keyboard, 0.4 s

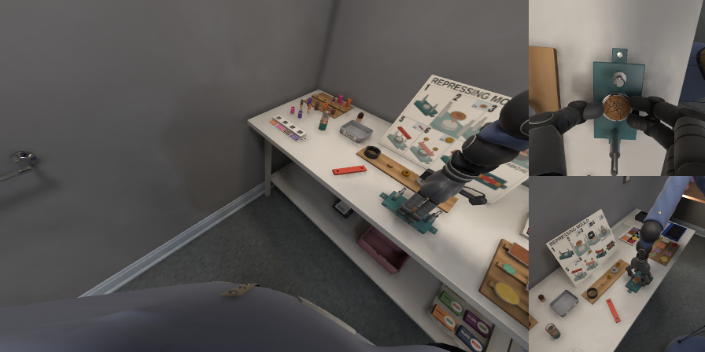R 482 522 287, 0 100 0, -79 0 -61, 34, tips 0 -30 159, 15 26 160, -15 26 160. Base. Camera 547, 0 77 63, 100 1 0

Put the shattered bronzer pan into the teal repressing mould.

> a1 thumb 0 -6 2 index 0 6 2 middle 0 4 1
